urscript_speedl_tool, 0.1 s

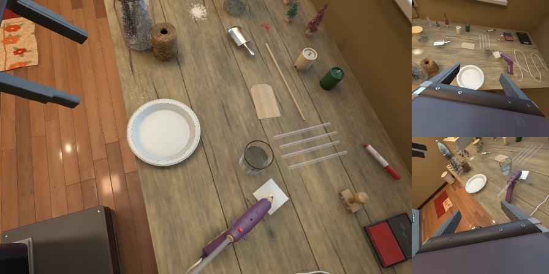R -45 457 -143, -1 61 79, 95 26 -18, 110. L -177 344 249, 73 68 6, 7 1 -100, 110. Camera 1477, 8 93 37, 100 -9 0

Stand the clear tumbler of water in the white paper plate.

speedl(in_tool([0.002, -0.005, -0.001, 0.01, 0.00, 0.00]), a=5) # right
rq_move(0) # right
speedl(in_tool([0.002, -0.001, -0.004, 0.00, 0.00, 0.00]), a=5) # left
rq_move(0) # left
